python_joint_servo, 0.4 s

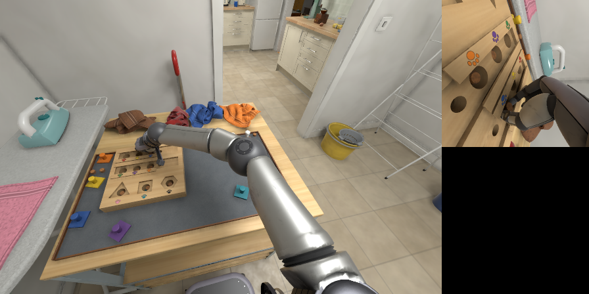R joints 94 -1 73 56 -87 -34 -24, 628 173 900, 43 -8 -90, 24 97 3, 6, tips 13 26 104, 13 52 105, 5 37 58, -8 35 51. Torso joints 728. Base. Head -12 47. Camera 129 -18 1401, 67 -15 -73, -21 -98 0
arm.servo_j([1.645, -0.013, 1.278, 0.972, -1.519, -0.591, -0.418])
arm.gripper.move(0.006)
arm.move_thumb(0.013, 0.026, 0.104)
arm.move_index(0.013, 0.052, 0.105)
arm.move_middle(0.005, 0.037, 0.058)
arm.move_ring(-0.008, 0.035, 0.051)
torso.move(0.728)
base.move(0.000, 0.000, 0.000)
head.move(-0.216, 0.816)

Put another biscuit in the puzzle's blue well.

arm.gripper.move(0.010)
arm.move_thumb(0.013, 0.023, 0.104)
arm.move_index(0.013, 0.055, 0.105)
